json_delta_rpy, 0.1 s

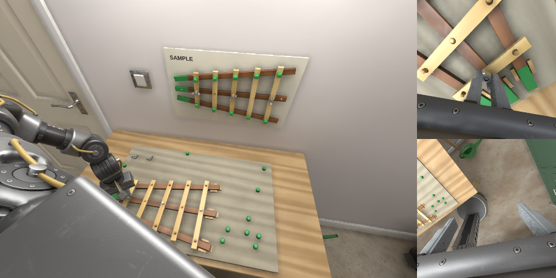R 453 -358 539, 0 0 -100, 0 -100 0, 110. L 237 530 53, 0 0 -100, -85 53 0, 15. Base. Head 33 47. Camera 118 44 781, 58 37 -73, 54 -84 0

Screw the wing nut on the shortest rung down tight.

{"left": {"rotation": {"roll": 0.0, "pitch": 0.0, "yaw": -12.0}, "grip": 0.00}}
